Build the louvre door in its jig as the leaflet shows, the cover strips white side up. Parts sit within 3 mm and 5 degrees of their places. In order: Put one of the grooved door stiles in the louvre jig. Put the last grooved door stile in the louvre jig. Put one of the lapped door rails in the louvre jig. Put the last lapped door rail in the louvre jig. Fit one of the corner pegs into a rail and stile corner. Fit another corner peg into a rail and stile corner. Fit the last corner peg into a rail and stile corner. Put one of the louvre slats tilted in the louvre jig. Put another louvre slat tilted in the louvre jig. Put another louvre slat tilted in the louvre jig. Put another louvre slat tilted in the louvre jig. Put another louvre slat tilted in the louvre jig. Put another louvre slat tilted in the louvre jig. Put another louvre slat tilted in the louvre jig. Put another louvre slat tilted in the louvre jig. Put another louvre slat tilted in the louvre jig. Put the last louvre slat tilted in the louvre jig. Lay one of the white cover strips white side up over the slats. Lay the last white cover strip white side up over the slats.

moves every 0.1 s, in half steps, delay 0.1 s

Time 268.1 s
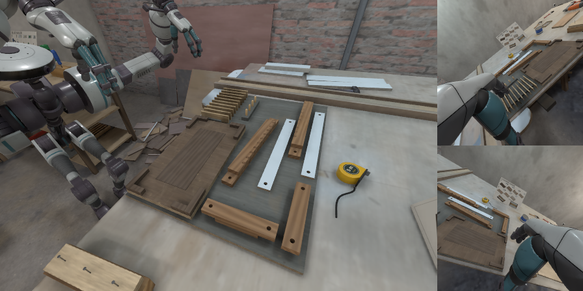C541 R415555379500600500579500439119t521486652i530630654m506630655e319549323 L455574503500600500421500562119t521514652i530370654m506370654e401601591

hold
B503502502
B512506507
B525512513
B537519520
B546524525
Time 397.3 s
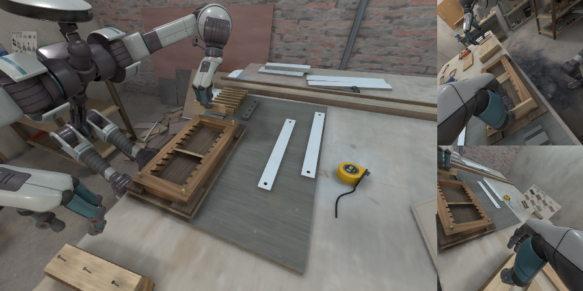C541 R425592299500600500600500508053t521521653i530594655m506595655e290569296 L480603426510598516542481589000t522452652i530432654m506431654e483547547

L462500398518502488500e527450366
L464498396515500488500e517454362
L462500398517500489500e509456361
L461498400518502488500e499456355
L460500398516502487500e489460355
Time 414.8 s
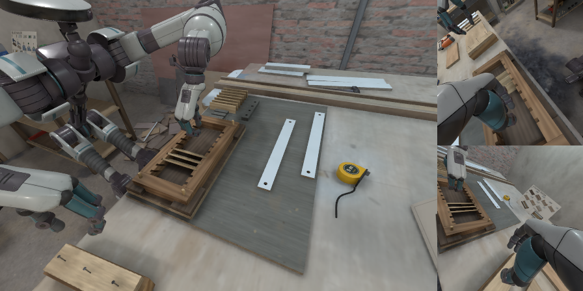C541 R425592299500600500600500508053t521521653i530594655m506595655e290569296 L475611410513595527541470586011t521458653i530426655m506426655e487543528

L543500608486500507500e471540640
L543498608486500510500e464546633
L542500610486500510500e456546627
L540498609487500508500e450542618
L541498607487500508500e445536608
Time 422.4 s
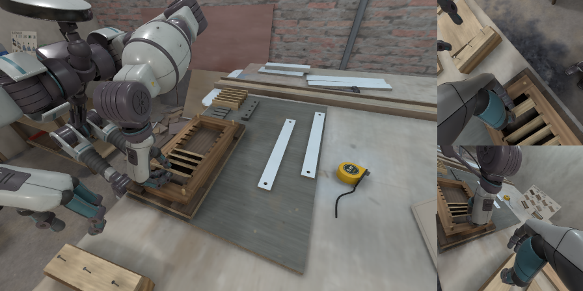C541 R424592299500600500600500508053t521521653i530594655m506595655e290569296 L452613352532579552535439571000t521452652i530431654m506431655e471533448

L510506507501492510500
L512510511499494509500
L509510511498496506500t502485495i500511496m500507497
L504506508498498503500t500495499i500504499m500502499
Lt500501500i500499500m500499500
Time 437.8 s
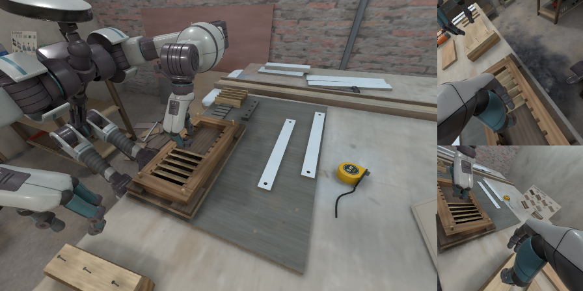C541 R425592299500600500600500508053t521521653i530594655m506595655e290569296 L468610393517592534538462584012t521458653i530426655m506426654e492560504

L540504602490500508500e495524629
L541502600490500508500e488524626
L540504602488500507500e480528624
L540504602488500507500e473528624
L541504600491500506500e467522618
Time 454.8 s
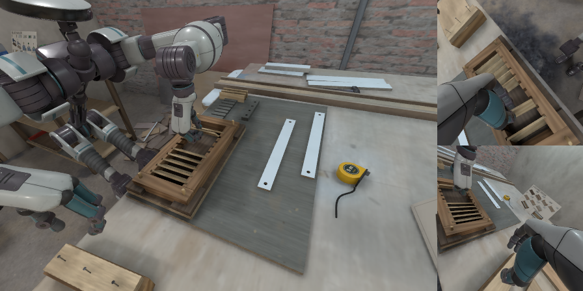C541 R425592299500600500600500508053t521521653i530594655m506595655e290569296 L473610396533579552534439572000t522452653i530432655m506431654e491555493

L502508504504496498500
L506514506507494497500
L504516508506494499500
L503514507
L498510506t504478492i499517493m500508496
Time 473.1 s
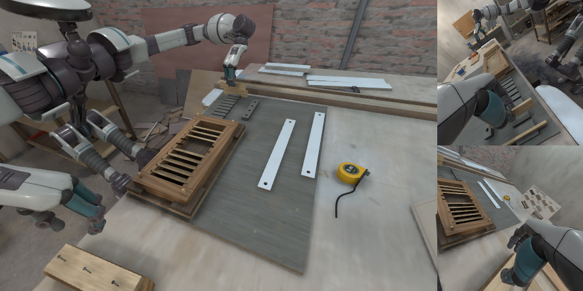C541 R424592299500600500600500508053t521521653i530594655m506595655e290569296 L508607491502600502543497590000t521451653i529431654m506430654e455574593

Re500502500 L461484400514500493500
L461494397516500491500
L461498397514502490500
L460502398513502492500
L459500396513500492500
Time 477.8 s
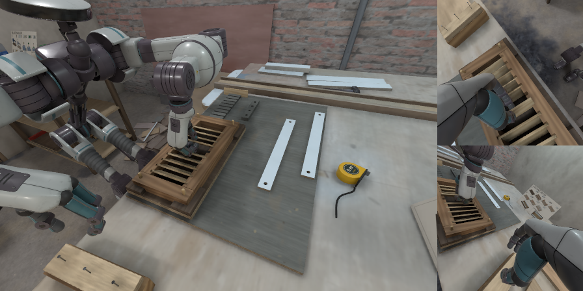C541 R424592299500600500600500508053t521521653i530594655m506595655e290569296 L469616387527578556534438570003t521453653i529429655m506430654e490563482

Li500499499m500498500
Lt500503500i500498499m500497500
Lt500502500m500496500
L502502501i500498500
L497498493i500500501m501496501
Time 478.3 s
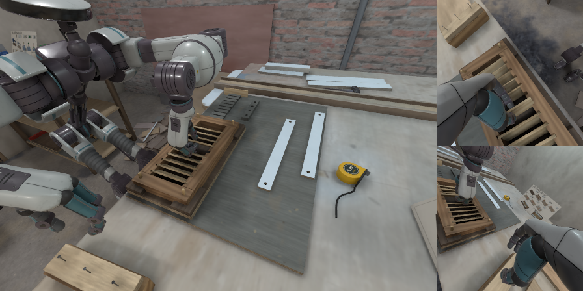C541 R425592299500600500600500508053t521521653i530594655m506595655e290569296 L469616388527578556534438571007t521455653i529427654m506428653e490564483

L494494487
L492490483i500501500m500496501
L493490486
L496494492m500497501
Lt500502500m500501500
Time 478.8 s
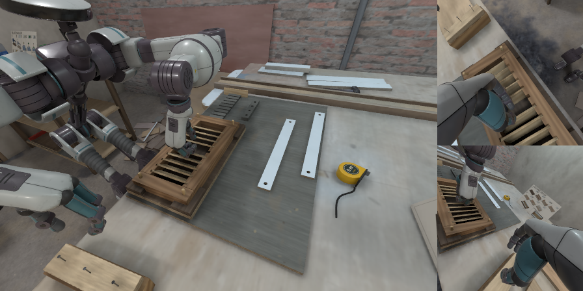C541 R424592299500600500600500508053t521521653i530594655m506595655e290569296 L468614384527578557534438570009t521455652i529427654m507424654e490562479

Li501499500
L500500500m499502500
Lt500502501
hold
hold
hold
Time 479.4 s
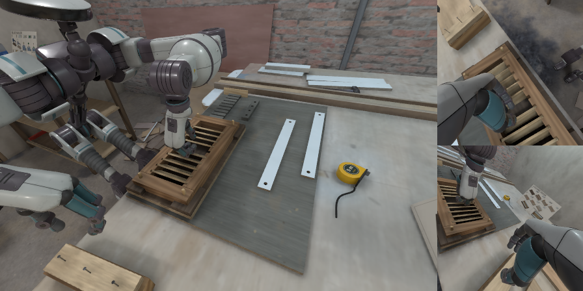C541 R425592299500600500600500508053t521521653i530594655m506595655e290569296 L468614384527578557534437570012t521459653i529426654m506426654e490562479

L504486512496500502500
L508474527493500503500
L522480561489500505500
L535494591486500507500e516512619
L544502607484498509500e512518640
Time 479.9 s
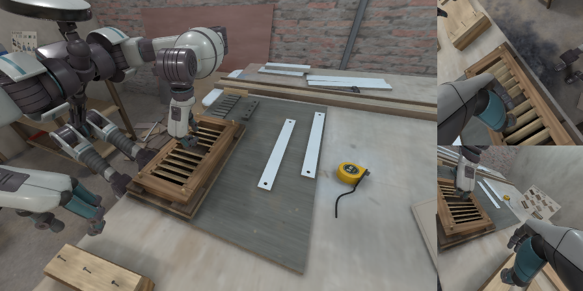C541 R424592299500600500600500508053t521521653i530594655m506595655e290569296 L472611396524583550536444575012t521458653i529426654m506426654e492563495

L543500608486498507500e503522639
L541502607487500508500e495526641
L540502606487500508500e485524637
L541502607486500507500e476524633
L544502607486500507500e468520635
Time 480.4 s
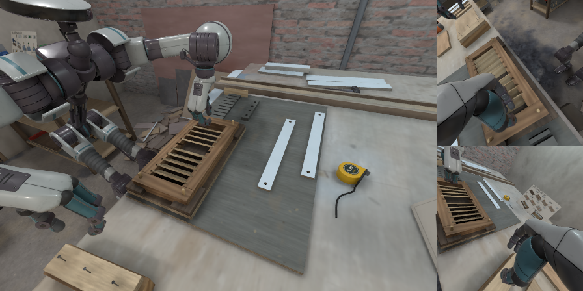C541 R425592299500600500600500508053t521521653i530594655m506595655e290569296 L484611427518591536540460582012t521459653i530426654m506426654e490570533

L543504608487498508500e460520628
L542502605487498508500e454518623
L540504606486500507500e448514614
L542502605486500507500e442512612
L541502607487500508500e439510601
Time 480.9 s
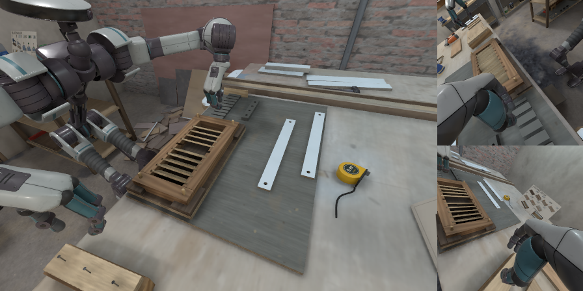C541 R425592299500600500600500508053t521521653i530594655m506595655e290569296 L494612453512596524542473587012t521459653i530426654m506426654e476574567

L541502607487500508500e437506595
L541504607486500507500e435504586
L542504605486498507500e436500578
L542504605487498508500e437498569
L542504605487500508500
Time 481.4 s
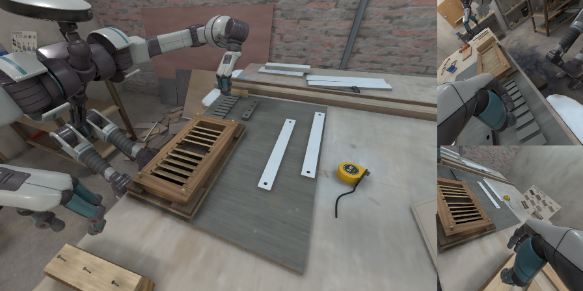C541 R425592299500600500600500508053t521521653i530594655m506595655e290569296 L505613481505599510542489590012t521459653i530426654m506426654e458575589

L541504604486500507500
L536508597487500506500
L526516568492500504500
L515526539498500503500
L507520514499500502500
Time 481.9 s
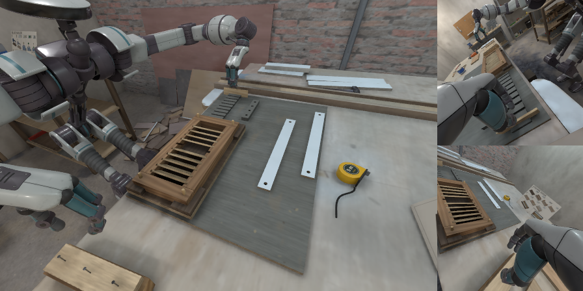C541 R424592299500600500600500508053t521521653i530594655m506595655e290568296 L512616502500600500543500590012t521459653i530426654m506426654e448575599

L503508502
hold
L500500500
hold
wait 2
L501514498
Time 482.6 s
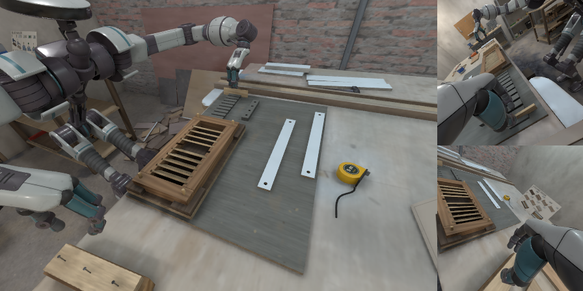C541 R425592299500600500600500508053t521521653i530594655m506595655e290568296 L513617503500600499543500590012t521459653i530426654m506426654e448575599

L502530497
L503534499
L502528501
L500514500
hold
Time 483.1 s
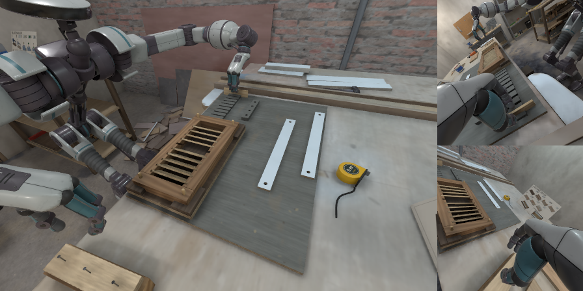C541 R425592299500600500600500508053t521521653i530594655m506595655e290568296 L513624503500600500543500590012t521459653i530426654m506426654e448576599

hold
Lt500496500i500502501m500503501
Lt500494500i500503501m500504501
Lt500494500i500505500m500505500
Lt500494500i500507500m500506500
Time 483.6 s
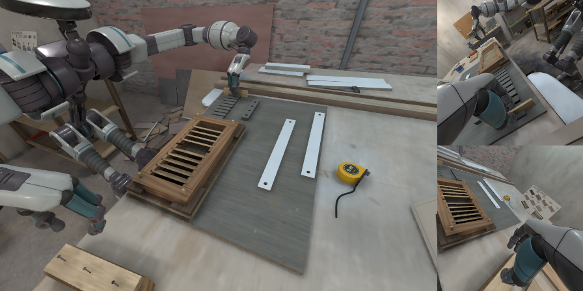C541 R425592299500600500600500508053t521521653i530594655m506595655e290568296 L513624502500600500543500590004t521454654i530429655m506430655e448576599

Lt500500499i500507499m500501499
Lt501491497i500506498m500503498
Lt502481493i500509495m501505497
Lt503474490i500513494m501507497
Li499514494
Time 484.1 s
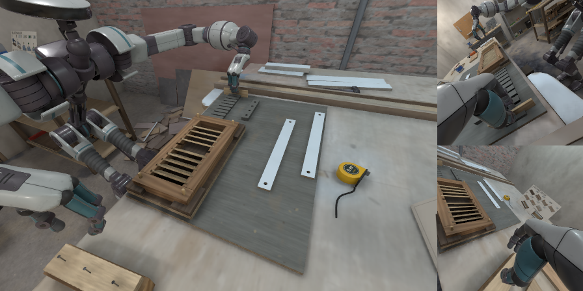C541 R425592299500600500600500508053t521521653i530594655m506595655e290568296 L513624502500600499543500590001t521452653i530431655m506431655e448576599

Li499515494m500508496
hold
hold
L500472500
L499440497503500499500
L493416481504500498500
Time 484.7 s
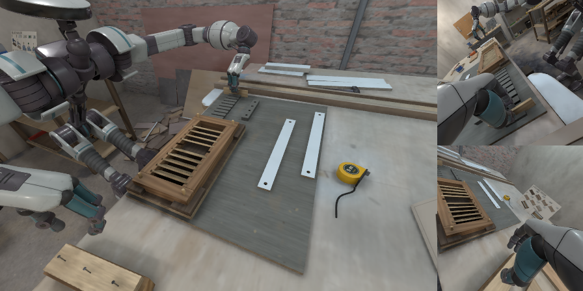C541 R425592299500600500600500508053t521521653i530594655m506595655e290568296 L513620502500600500543500590000t521452653i530431655m506431654e448575599

L483414460505500496500
L474436432508500496500
L464464411512500493500e545494458
L460484398514500493500e553496449
L459494396513502492500e556502441
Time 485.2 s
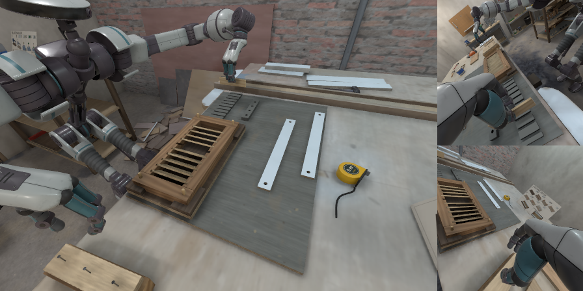C541 R425592299500600500600500508053t521521653i530594655m506595655e290568296 L507604486505600508543491590000t521451653i530431655m506431654e458574589

L458500395512502493500e559504434
L459498396512500493500e559498426
L456500396513500492500e560500422
L458500395511500491500e559494412
L459500396511500491500e557492404
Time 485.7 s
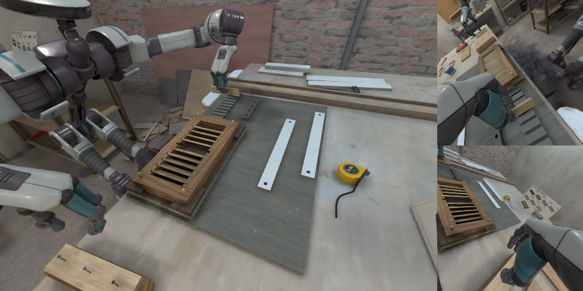C541 R425592299500600500600500508053t521521653i530594655m506595655e290568296 L496603459512597520542476588000t521451653i530431655m506431654e475574568

L459498396511502491500e555490397
L456500396513502492500e552490390
L456500396512500493500e545482386
L459500396510500492500
L459500396511502491500
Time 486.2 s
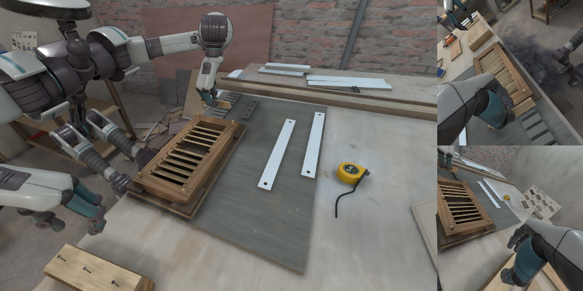C541 R425592299500600500600500508053t521521653i530594655m506595655e290568296 L485603431519593532540463584000t521451653i530431655m506431654e488570538

L456500396513502492500
L458500395513500492500e519474368
L459500396511500491500e510470374
L458500397511502491500e501470373
L455500398511502491500
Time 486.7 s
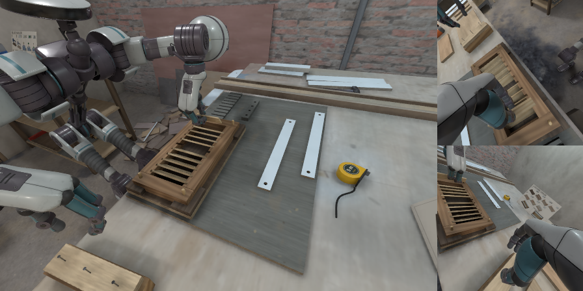C541 R425592299500600500600500508053t521521653i530594655m506595655e290568296 L475603403526586543537450578000t521451653i530431655m506431654e492563502

L458502397511502491500
L460510401510502492500
L465520412510500492500e476486392
L477534444506500494500
L490538476
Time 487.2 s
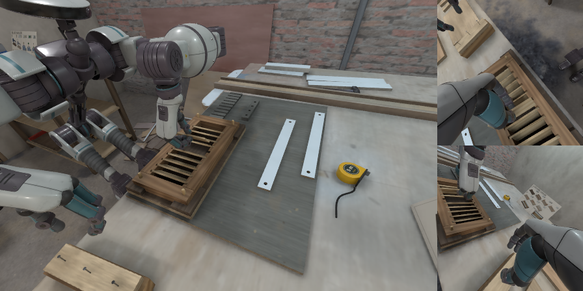C541 R425593299500600500600500508053t521521653i530594655m506595655e290568296 L465606378532579552534439571000t521451653i530431655m506431654e487560472

L498528496
hold
hold
Lt503478492
hold
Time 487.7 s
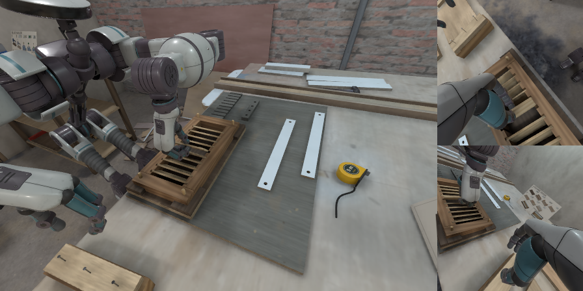C541 R425592299500600500600500508053t521521653i530594655m506595655e290568296 L464610376533579552533439572000t521451653i530431655m506431654e487562471

L502500501
hold
hold
hold
L504506505500502500500
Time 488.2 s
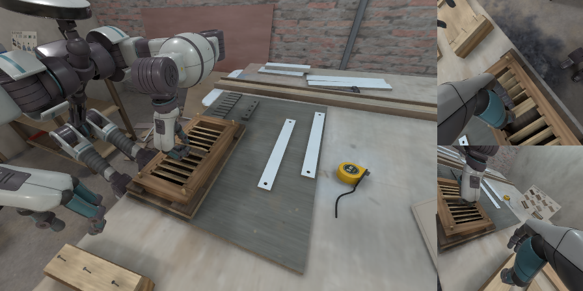C541 R425592299500600500600500508053t521521653i530594655m506595655e290568296 L464610376533579552534439572000t521451653i530431655m506431654e488562472

L506512509499504502500
L506514509
L504512508
L498508506
L494504506502500501500
